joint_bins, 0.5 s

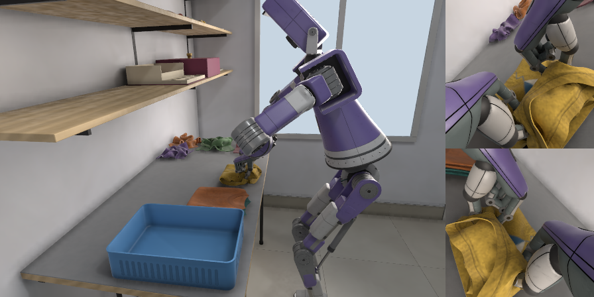R joints 67 53 -95 129 3 -59 71, 347 -89 26, 3 1 -100, 89 45 3, 0, tips 15 40 123, 17 56 124, 6 44 67, -10 42 60. L joints 84 36 -113 124 6 -65 85, 351 16 27, 3 -2 -100, -87 49 -3, 0, tips 17 -39 123, 21 -59 125, 6 -45 63, -10 -43 56. Torso joints 453. Base. Camera 191 1211 569, 20 -93 -32, -98 -20 -3

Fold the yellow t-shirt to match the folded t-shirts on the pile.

128 128 128 128 128 128 128 20 127 122 129 126 135 129 129 128 132 128 127 130 128 128 128 128 128 128 128 20 126 150 135 124 109 135 128 130 135 128 130 136 128 128 128 128
